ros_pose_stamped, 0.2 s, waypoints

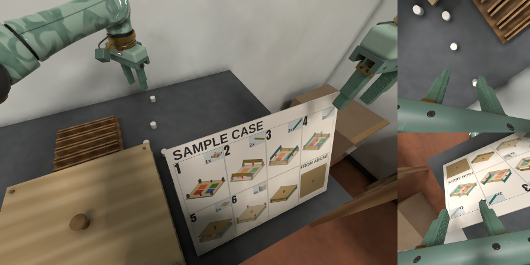R 404 -291 307, -1 -1 -100, -24 97 0, 52. L 628 198 183, 1 0 -100, 53 85 0, 46. Base. Head 0 52. Camera 162 0 516, 62 0 -79, 0 -100 0
right_pose: {position: {x: 0.4041, y: -0.2911, z: 0.3067}, orientation: {x: 0.119, y: -0.993, z: 0.003, w: 0.004}}
right_gripper: {position: 0.0520}
left_pose: {position: {x: 0.6280, y: 0.1978, z: 0.1828}, orientation: {x: 0.275, y: 0.961, z: 0.002, w: 0.002}}
left_gripper: {position: 0.0460}
base: {forward: 0.0000, left: 0.0000, turn_left: 0.000}
head: {pan: -0.001, tilt: 0.906}

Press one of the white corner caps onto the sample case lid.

right_pose: {position: {x: 0.4039, y: -0.2911, z: 0.3068}, orientation: {x: 0.119, y: -0.993, z: 0.003, w: 0.004}}
left_pose: {position: {x: 0.6268, y: 0.1967, z: 0.1789}, orientation: {x: 0.275, y: 0.961, z: 0.001, w: 0.002}}
